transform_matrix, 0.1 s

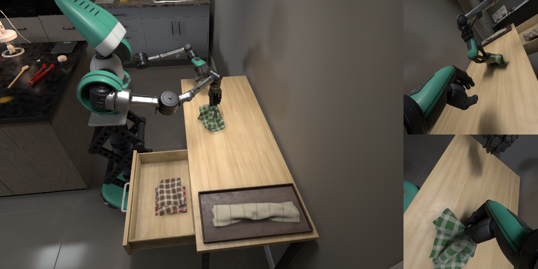R 561 32 948, -7 -33 -94, 20 92 -34, 0, tips 15 33 124, 23 47 125, 2 47 126, -13 47 121, -27 49 109. L 524 269 995, 20 -38 -90, -42 80 -43, 22, tips 15 -28 124, 21 -66 125, 4 -66 126, -12 -66 122, -27 -68 109. Base. Camera 354 -1139 1863, 9 71 -70, 99 -12 0
right matrix: -0.976 0.204 -0.074 0.561 0.217 0.918 -0.331 0.032 0.000 -0.339 -0.941 0.948; gripper: 0.000; thumb: 0.015 0.033 0.124; index: 0.023 0.047 0.125; middle: 0.002 0.047 0.126; ring: -0.013 0.047 0.121; little: -0.027 0.049 0.109
left matrix: -0.885 -0.423 0.195 0.524 -0.465 0.798 -0.384 0.269 0.006 -0.430 -0.903 0.995; gripper: 0.022; thumb: 0.015 -0.028 0.124; index: 0.021 -0.066 0.125; middle: 0.004 -0.066 0.126; ring: -0.012 -0.066 0.122; little: -0.027 -0.068 0.109
base: 0.000 0.000 0.000

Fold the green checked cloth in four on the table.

right matrix: -0.968 0.239 -0.074 0.561 0.250 0.924 -0.289 0.023 -0.001 -0.298 -0.954 0.969; thumb: 0.017 0.058 0.114; index: 0.019 0.033 0.119; middle: 0.004 0.039 0.121
left matrix: -0.885 -0.422 0.195 0.524 -0.465 0.798 -0.383 0.268 0.006 -0.430 -0.903 0.995; ring: -0.012 -0.065 0.122
